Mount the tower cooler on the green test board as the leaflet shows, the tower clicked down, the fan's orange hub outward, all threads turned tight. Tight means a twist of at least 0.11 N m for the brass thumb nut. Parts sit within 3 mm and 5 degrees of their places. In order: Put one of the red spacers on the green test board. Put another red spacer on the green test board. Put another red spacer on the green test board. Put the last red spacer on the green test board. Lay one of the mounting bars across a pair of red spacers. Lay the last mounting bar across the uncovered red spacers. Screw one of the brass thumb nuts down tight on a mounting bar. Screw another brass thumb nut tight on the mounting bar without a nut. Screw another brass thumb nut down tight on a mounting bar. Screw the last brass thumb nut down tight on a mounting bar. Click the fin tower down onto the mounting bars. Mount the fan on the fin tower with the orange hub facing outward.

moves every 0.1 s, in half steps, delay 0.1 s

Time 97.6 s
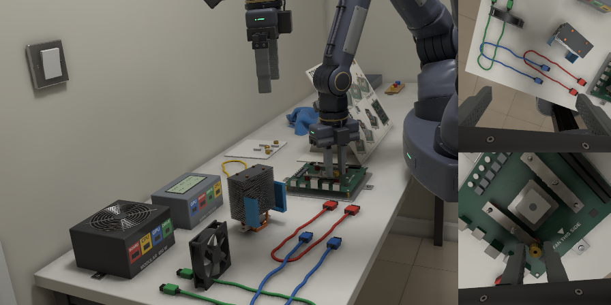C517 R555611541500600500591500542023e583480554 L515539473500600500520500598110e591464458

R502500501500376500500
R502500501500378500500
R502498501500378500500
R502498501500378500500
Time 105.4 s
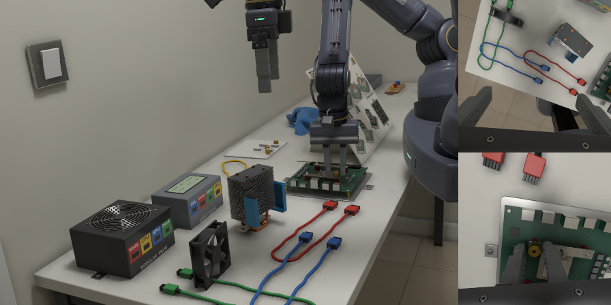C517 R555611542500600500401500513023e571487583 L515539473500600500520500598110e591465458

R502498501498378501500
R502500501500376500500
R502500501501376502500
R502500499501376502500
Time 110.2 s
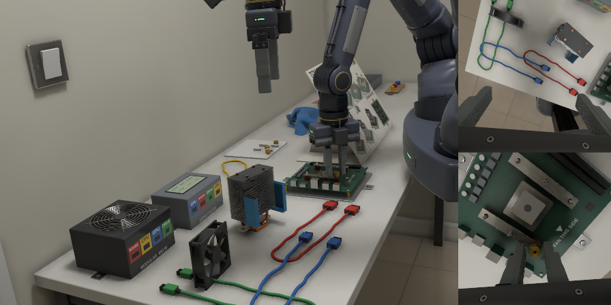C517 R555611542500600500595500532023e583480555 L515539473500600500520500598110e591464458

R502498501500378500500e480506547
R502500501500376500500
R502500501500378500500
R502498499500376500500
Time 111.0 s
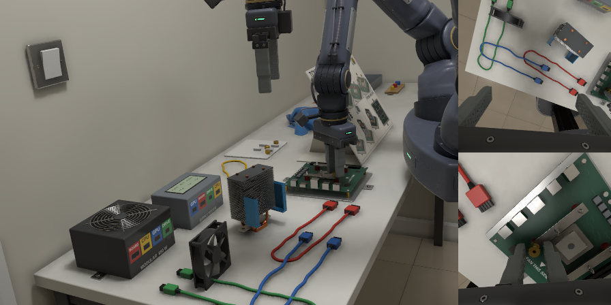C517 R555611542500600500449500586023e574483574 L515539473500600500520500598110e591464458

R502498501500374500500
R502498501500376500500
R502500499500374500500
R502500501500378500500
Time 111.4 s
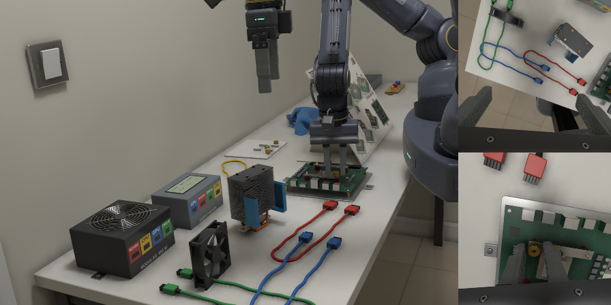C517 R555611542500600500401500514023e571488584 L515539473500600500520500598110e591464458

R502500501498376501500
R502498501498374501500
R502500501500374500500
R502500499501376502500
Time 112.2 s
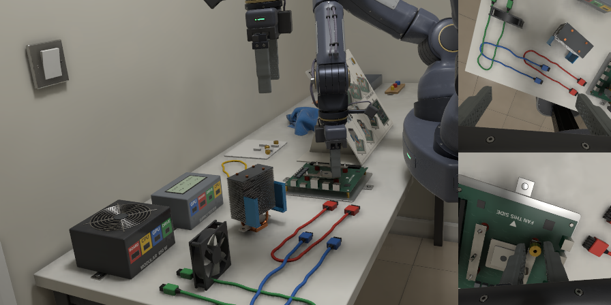C517 R555611542500600500495500400023e566498598 L515539473500600500520500598110e591465458

hold
hold
hold
hold
R502500501500500500495
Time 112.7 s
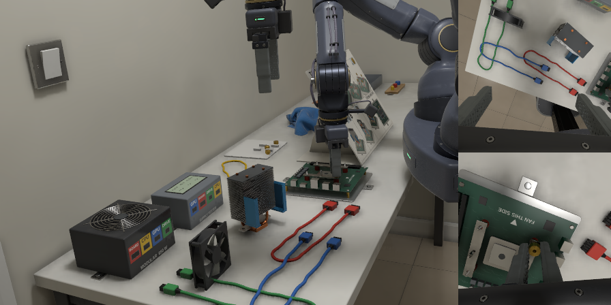C517 R555611541500600500497500400014e565498598 L515539473500600500520500598110e591465458

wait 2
R502500501500550500500
R502500501500600500500
R502500501500624500500
R502500501500626500500e509476471
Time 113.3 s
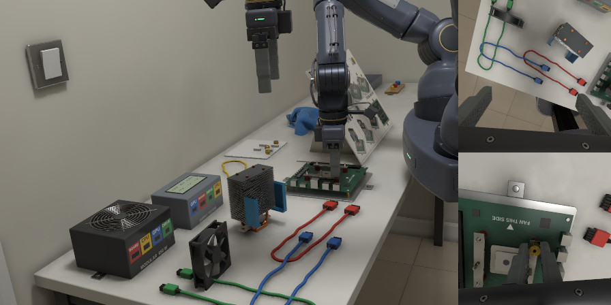C517 R555611542500600500464500407014e566496596 L515539473500600500520500598110e591465458

R502500501500622500500
R502500501500624500500
R502500499500626500500
R502500499500626500500
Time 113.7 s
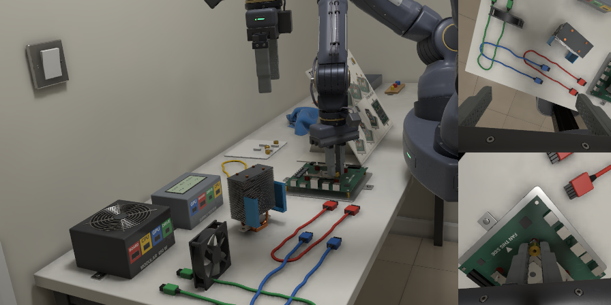C517 R555611542500600500405500469014e569491589 L515539473500600500520500598110e591464458

R500500500500626500500
R500500500500626500500e514482461
R500498500500626500500
R500498500500626500500
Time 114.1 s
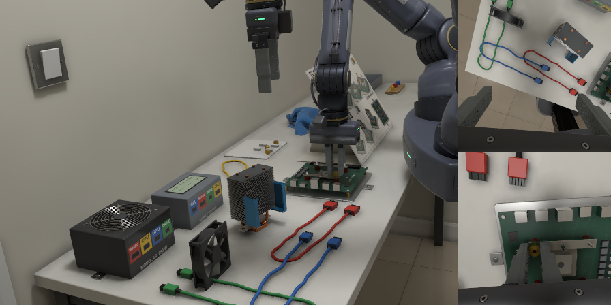C517 R556611542500600500417500555014e572486581 L515539473500600500520500598110e591464458

R500498500500626500500
R500498500500626500500
R501498502501624502500
R501498502502626501500
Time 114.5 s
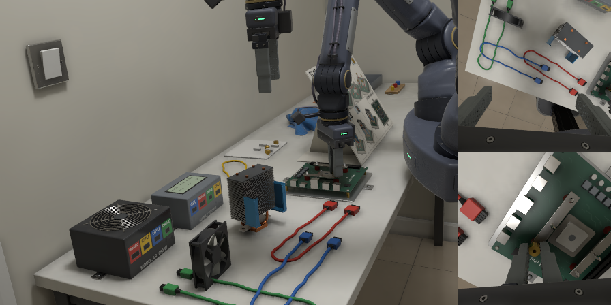C517 R556611542500600499491501600014e576482571 L515539473500600500520500598110e591464458

R499498502502624499500
R501498502500622500500
R501498502501624502504e516496460
R501498502501624502500
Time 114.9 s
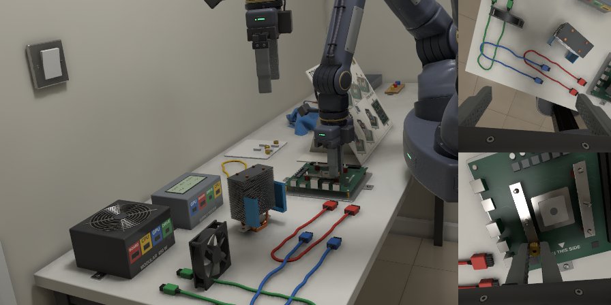C517 R556611541501600500572500569014e580480561 L515539473500600500520500598110e591464458

R501498502500624500500
R501498504500626500500
R501498504500622500500
R501498504501614502510
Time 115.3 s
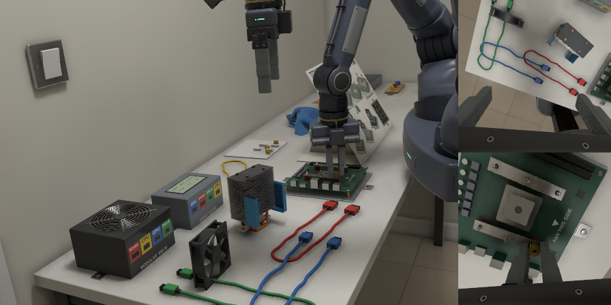C517 R555611541500600499599500486014e584480553 L515539473500600500520500598110e591464458

R501498504502574501509
R501498504502532499500
hold
hold
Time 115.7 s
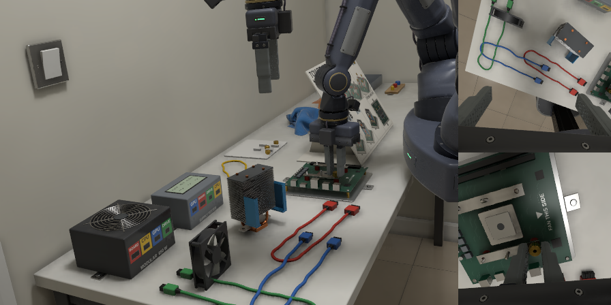C517 R555611542500600500577500436023e586480547 L515539473500600500520500598110e591464458

hold
R504500499500490500500
R504500501500452500500
R502500501500408500500
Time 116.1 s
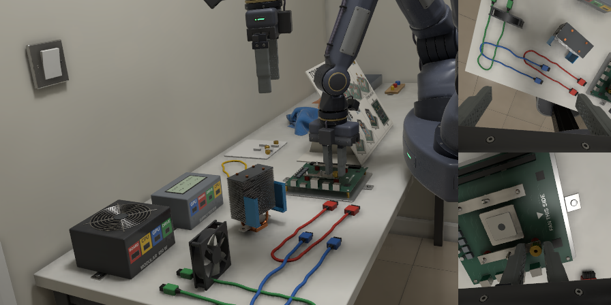C517 R555611542500600500578500438023e586480547 L515539473500600500520500598110e591464458

R502498501500384500500
R502498501500380500500
R502498501500378500500e477500552
R502500499498380501500
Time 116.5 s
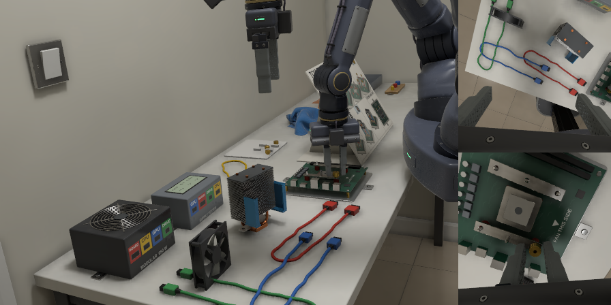C517 R555611542500600500600500507023e583480554 L515539473500600500520500598110e591464458

R501500502498378501500
R502498501500380500500
R502498501500380500500
R502498499500378500500
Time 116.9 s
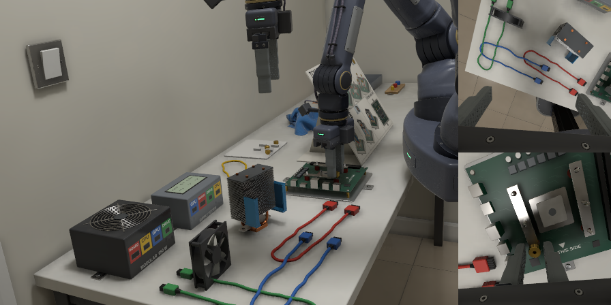C517 R555611542500600500560500580023e579480564 L515539473500600500520500598110e591464458

R501500502500378500500
R502500501500380500500
R502500501500382500500
R502500501500382500500
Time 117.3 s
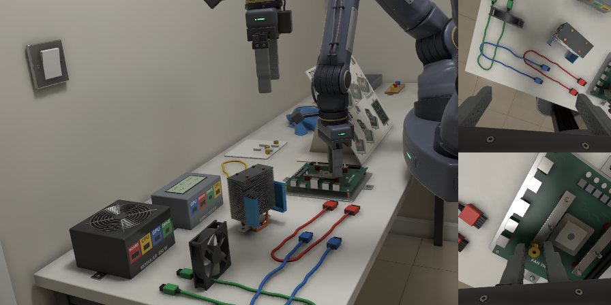C517 R555611542500600500476500597023e575483573 L515539473500600500520500598110e591464458

R502498501500378500500
R502498501500378500500
R502500501500380500500
R502500501501388502486
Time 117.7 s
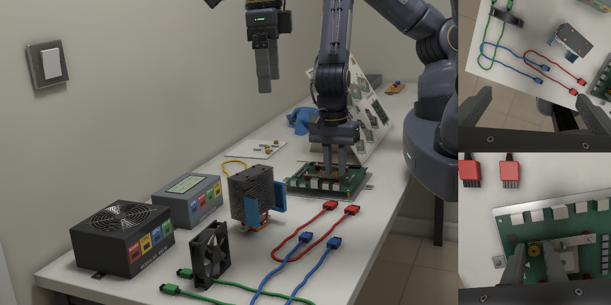C517 R555611542500600500411500545023e571487582 L515539473500600500520500598110e591464458

R502498499501426502500
R502498499500470500500e494510516
hold
hold
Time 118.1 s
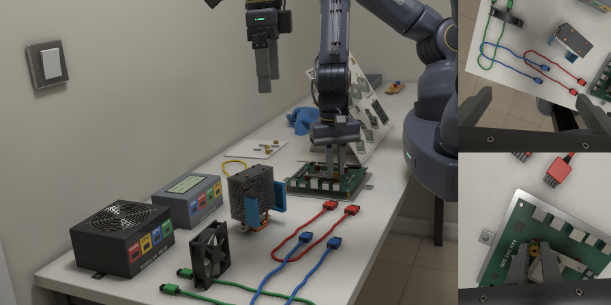C517 R556611542500600500400500493014e569490587 L515539473500600500520500598110e591464458

hold
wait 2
R500500500500548500500
R501500502500592500500
R500500500500614500500
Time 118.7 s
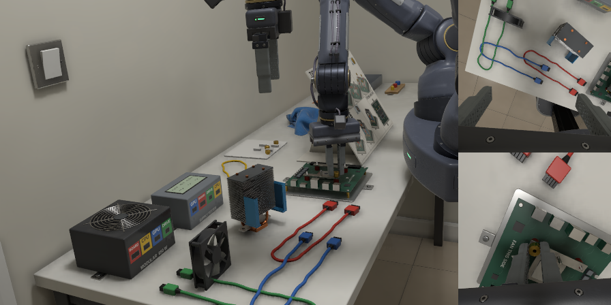C517 R556611542500600500400500503014e569489586 L515539473500600500520500598110e591464458

R500500500500618500500
R500500500501618502500
R500500500501616502500
R501500502501614502500
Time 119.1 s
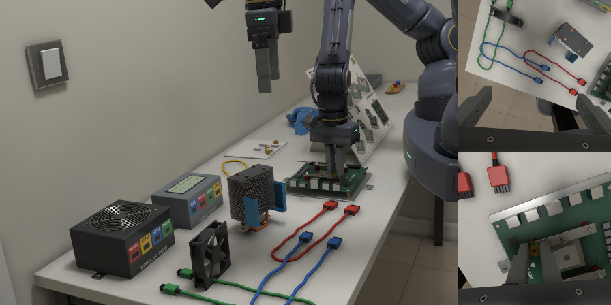C517 R556611542500600500434500575014e573485578 L515539473500600500520500598110e591464458

R501500502501614502500
R501500502500616500500
R501500502500616500500
R501500502501616502500e516492460
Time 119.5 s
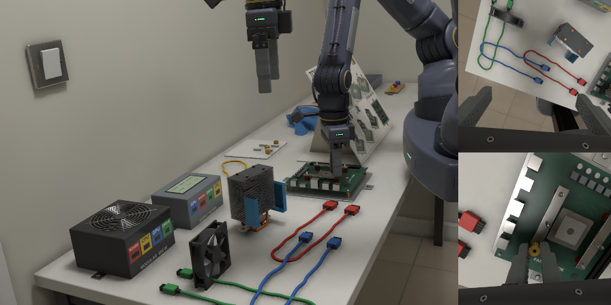C517 R556611541500600500509500600014e576482569 L515539473500600500520500598110e591464458

R501500502501618502500
R501500502500614500500
R501500502500616500500
R501500502500614500500
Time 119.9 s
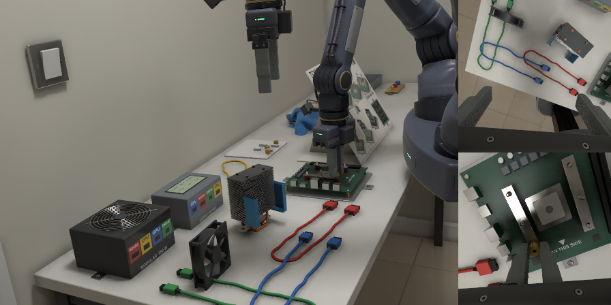C517 R556611541500600500580500560014e580480561 L515539473500600500520500598110e591464458

R501500502501610502500
R502498501500456500500
hold
hold
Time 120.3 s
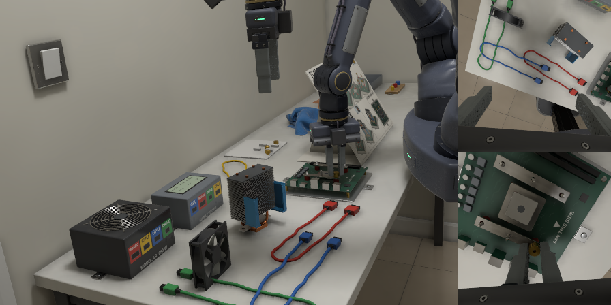C517 R556611541500600500598500522014e582480556 L515539472500600500520500598110e591464458

hold
hold
R502498501500516500500
R502498501500530500500
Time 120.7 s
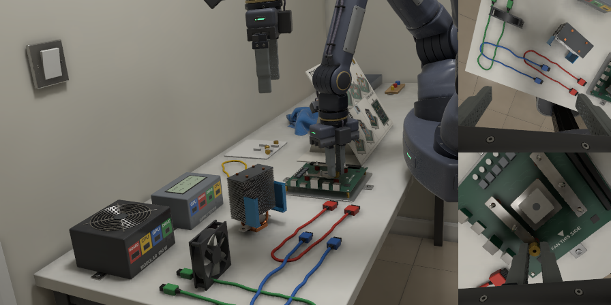C517 R556611541501600499591500541014e581480559 L515539473500600500520500598110e591464458

R502498501500526500500
hold
hold
R502498501500502500510
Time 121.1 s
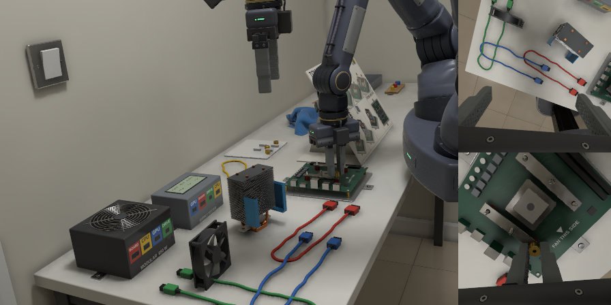C517 R556611541501600499596500528014e582480557 L515539473500600500520500598110e591464458

hold
hold
hold
hold
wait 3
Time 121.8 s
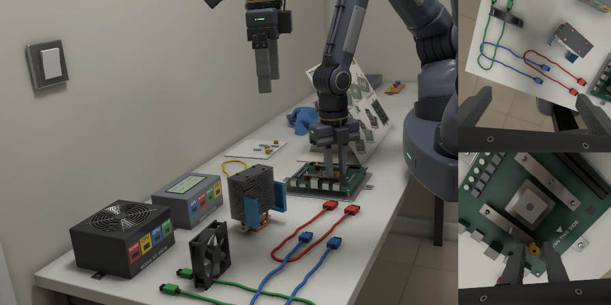C517 R556611541501600499596499527024e582480557 L515539473500600500520500598110e591464458

R502484501
R499470502501498502500
R485468514501488502500
R469476531500474500500
R446488552500454500500
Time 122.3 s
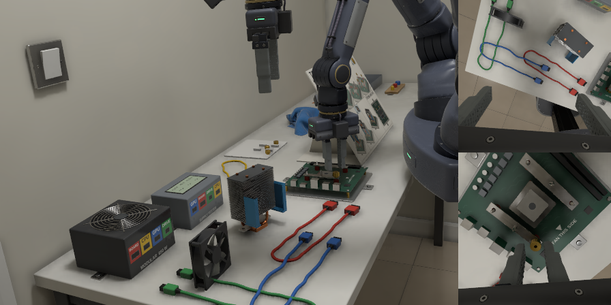C517 R554606542500600500595500530024e584477559 L515539473500600500520500598110e591464458

R427498567500438500500e459522586
R414504579500428500500
R411506584501424502500
R413506584501422502500
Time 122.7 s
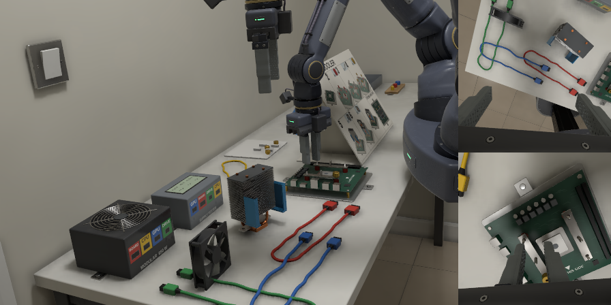C517 R540605555501600500576500565024e577481576 L515539473500600500520500598110e591465458

R417504584501424502500
R432506595501422502500
R452506606501420502500
R474506617500420500500
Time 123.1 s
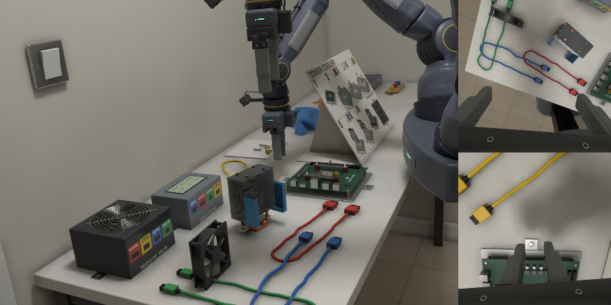C517 R523607573500600500530500595024e571489593 L515539473500600500520500598110e591465458

R491504620500422500500
R500506622501422502500
R502506624501422502500
R502506615500426500500
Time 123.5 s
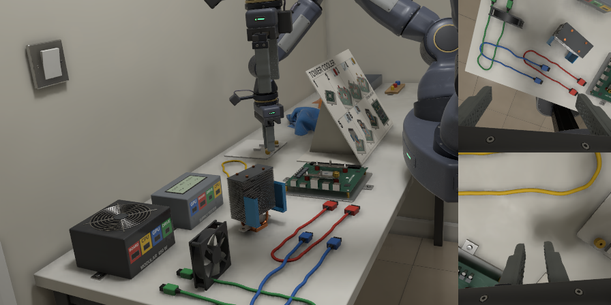C517 R519608598500600500474500596024e574495612 L515539473500600500520500598110e591465458

R503504609502432499500
R502504578502450501500
R501502549501466502500
R501500520500484500500
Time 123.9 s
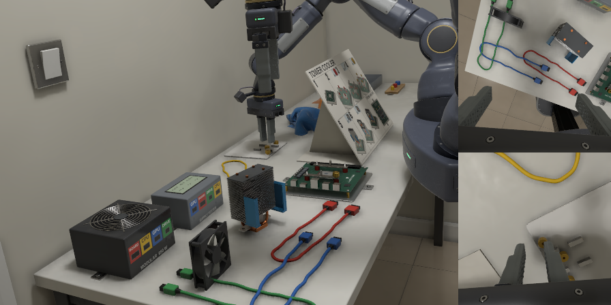C517 R519609620500600500433500575024e580500625 L515539473500600500520500598110e591465458

R502498508
hold
hold
hold
hold
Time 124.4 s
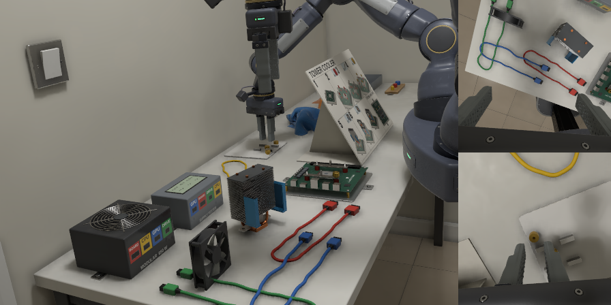C517 R519609623500600500428500570024e580501627 L515539473500600500520500598110e591465458

R501498496
hold
hold
hold
R502518499
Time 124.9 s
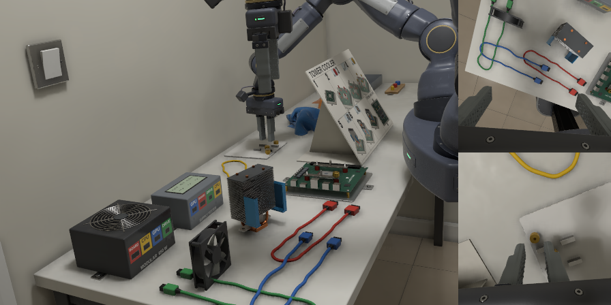C517 R519609622500600500428500570024e580501627 L515539473500600500520500598110e591465458

R501538498
R501548498
R500544500
R500526500
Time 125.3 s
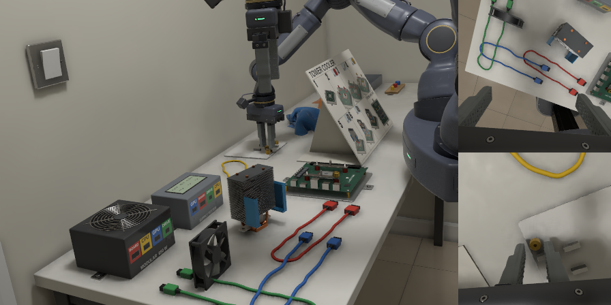C517 R519616622500600500428500570024e578505627 L515539473500600500520500598110e591465458

hold
R502498499
R502498499500500500486
hold
hold
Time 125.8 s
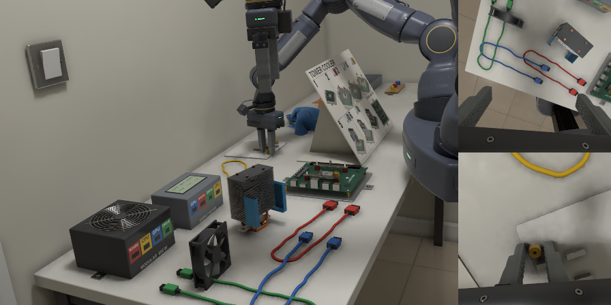C517 R519619622500600500428500570024e576507627 L515539473500600500520500598110e591465458

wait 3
R502498499500500500495
hold
hold
R502480499
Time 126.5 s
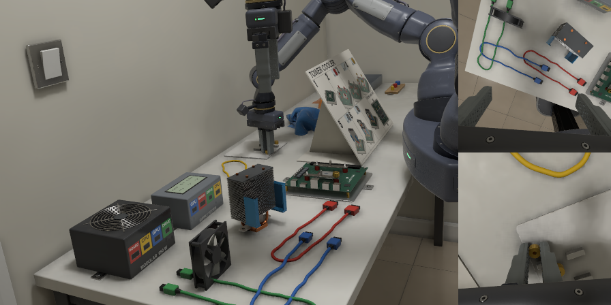C517 R519619622500600500428500570014e576507627 L515539473500600500520500598110e591465458

R501460498500498500500
R501434489500492500500
R501424475500480500500
R497442443500456500500e510474489
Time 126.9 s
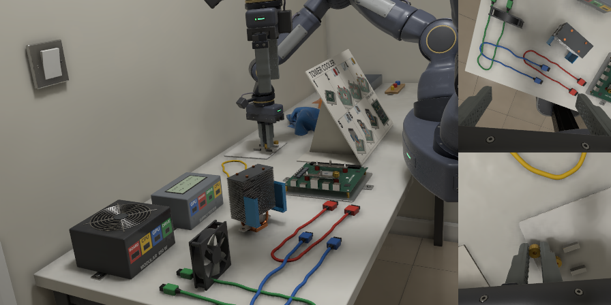C517 R519612621500600500427500568014e579502626 L515539473500600500520500598110e591465458

R494472408500430500500e491492484
R492492384500412500500e475506476
R495496373500402500500
R514498374500394500500
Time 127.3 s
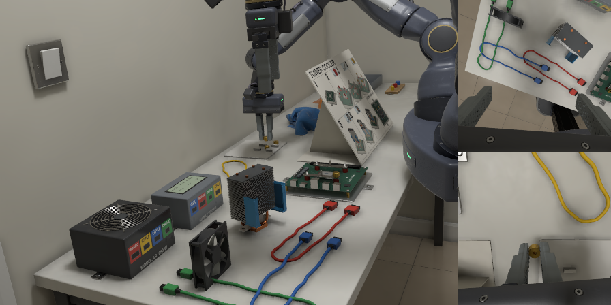C517 R517604605500600500404500530014e578499623 L515539473500600500520500598110e591464458

R538498388500392500500
R571500404498390501500
R598500424498396501500
R608500433500400500500
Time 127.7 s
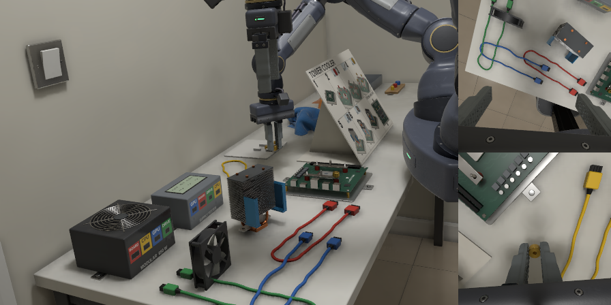C517 R525604581500600500411500454014e575498618 L515539473500600500520500598110e591464458

R604502441500408500500
R583508455500428500500e502496499
R553512473500456500500e496504501
R526510489499478498500
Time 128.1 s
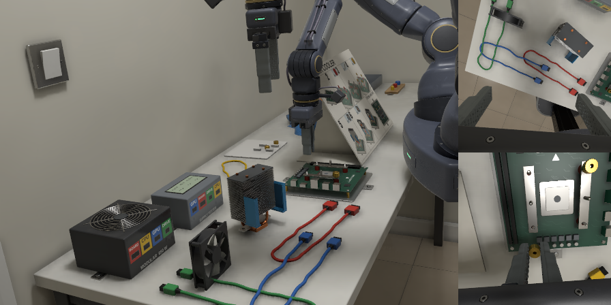C517 R545605569499600500458500409014e578494617 L515539473500600500520500598110e591464458

R511504495
hold
hold
hold
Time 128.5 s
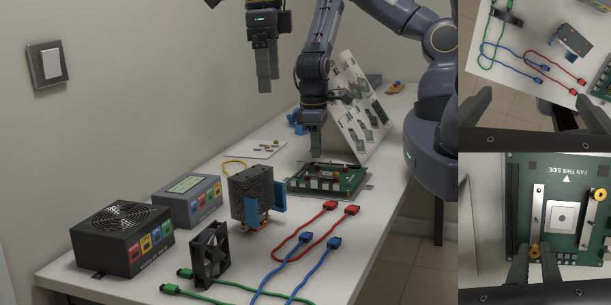C517 R548606567500600500467500406014e577495617 L515539473500600500520500598110e591464458

hold
R501500502
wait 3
R502500499
R502506499
R502510499
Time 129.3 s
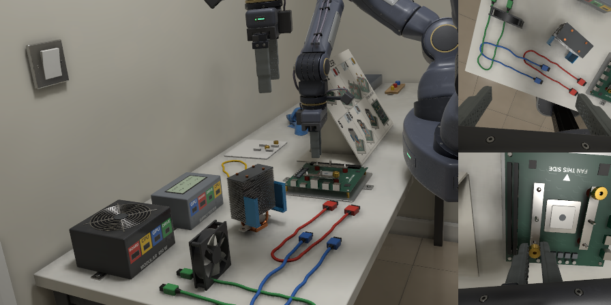C517 R548607567500600500467500406014e577495617 L515539473500600500520500598110e591464458

R502510499
R504510499
R504512499
R502512501
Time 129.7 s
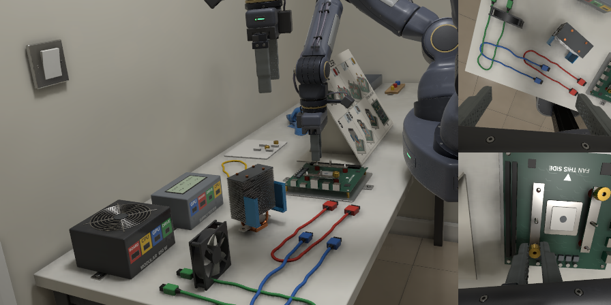C517 R548609567500600500466500406014e576497617 L515539473500600500520500598110e591464458

R502510501
hold
R502504501
hold
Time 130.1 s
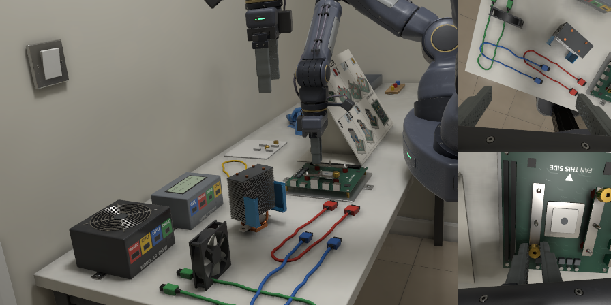C517 R548611567500600500467500406014e575497617 L515539473500600500520500598110e591464458

hold
R502504499500550500500
R502504499500600500500
R500504500500624500500
R500504500500626500500
